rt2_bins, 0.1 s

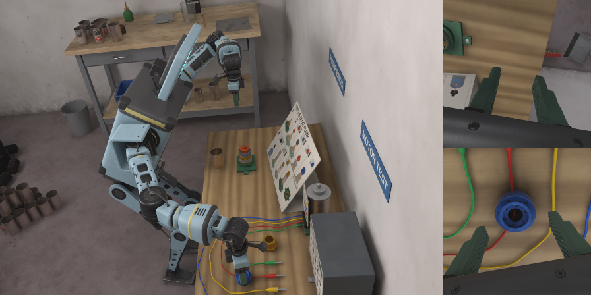R 524 -631 54, -1 0 -100, 33 -95 -1, 76. L 406 194 231, 1 0 -100, -6 100 0, 40. Base. Camera 744 -1455 1256, -21 77 -61, 98 17 -12

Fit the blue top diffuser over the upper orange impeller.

0 129 129 123 128 128 128 79 128 128 128 128 128 128 161 128 128 128
